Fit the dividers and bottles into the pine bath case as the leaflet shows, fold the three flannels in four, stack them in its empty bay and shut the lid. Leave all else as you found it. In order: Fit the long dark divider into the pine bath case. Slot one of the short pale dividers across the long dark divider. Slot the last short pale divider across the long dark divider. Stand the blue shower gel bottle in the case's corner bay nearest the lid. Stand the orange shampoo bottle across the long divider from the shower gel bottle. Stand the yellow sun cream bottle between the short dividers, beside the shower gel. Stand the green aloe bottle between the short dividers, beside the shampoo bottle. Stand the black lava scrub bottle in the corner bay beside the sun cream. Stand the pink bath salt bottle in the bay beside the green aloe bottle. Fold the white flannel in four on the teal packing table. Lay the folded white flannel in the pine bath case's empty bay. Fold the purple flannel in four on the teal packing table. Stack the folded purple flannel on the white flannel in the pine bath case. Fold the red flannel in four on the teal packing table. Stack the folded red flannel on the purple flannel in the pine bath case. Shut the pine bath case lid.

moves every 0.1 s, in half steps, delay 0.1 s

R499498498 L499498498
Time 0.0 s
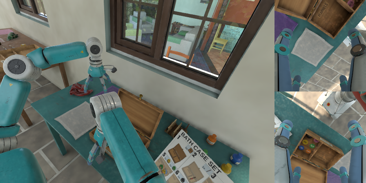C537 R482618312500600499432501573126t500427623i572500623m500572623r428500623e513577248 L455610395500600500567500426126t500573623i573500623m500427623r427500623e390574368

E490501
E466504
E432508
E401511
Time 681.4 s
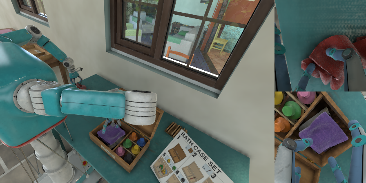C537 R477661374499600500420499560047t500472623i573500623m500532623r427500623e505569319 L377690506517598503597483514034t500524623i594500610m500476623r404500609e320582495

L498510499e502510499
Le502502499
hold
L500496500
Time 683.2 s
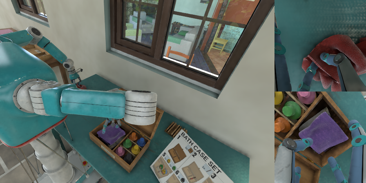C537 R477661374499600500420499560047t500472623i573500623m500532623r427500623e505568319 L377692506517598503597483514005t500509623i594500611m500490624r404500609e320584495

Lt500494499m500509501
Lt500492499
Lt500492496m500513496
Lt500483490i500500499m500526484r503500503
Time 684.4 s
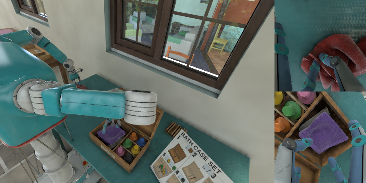C537 R477661374499600500420499560047t500472623i573500623m500532623r427500623e505568319 L377692506517598503597483514000t500507625i586500617m500493628r414500617e320584495

Li499500501r506500503
Li498500501
Lr505500502
Li499500500r504500502
Li498500501
Li497500502
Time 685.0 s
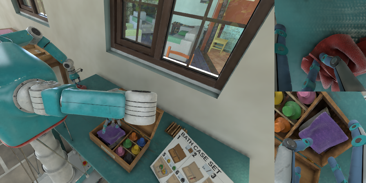C537 R477661374499600500420499560047t500472623i573500623m500532623r427500623e505568319 L377692506517598503597483514000t500507625i583500618m500493628r424500621e320584495

Li496500502
hold
Li499500500
Li498500501
Li497500501
L499494498
L499488498
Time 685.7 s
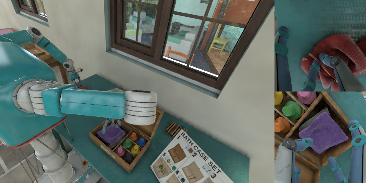C537 R477661374499600500420499560047t500472623i573500623m500532623r427500623e505568319 L377692506517598503597483514000t500507625i577500621m500493628r424500622e320584495

L499480496
L500472494500502500500
L502462491501504502500
L503456489499506502500
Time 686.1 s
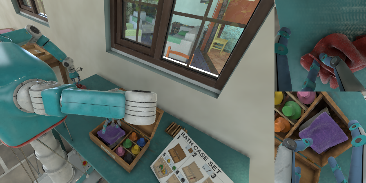C537 R477661374499600500420499560047t500472623i573500623m500532623r427500623e505568319 L377688505517599503598483513000t500507625i576500622m500493628r424500622e319582495

L504450484499512504500
L505450480500518506500
L506452479500520506500
L506456479500520506500
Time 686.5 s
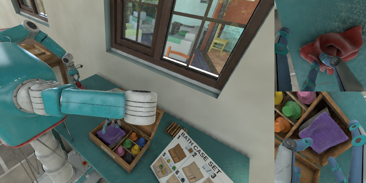C537 R477661374499600500420499560047t500472623i573500623m500532623r427500623e505568319 L377678502514599501599486503000t500507625i576500622m500493628r424500622e318575495

L505462482500518506500
L504470484500516506500
L503480489499512504500
L502488491
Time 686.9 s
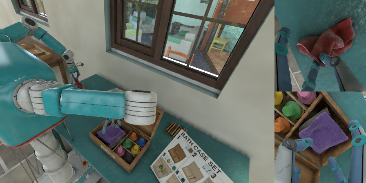C537 R477661374499600500420499560047t500472623i573500623m500532623r427500623e505568319 L379671498509600499599491491000t500507625i576500622m500493628r424500622e318570495

L501492496500502500500
hold
hold
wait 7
L499496498500504500500
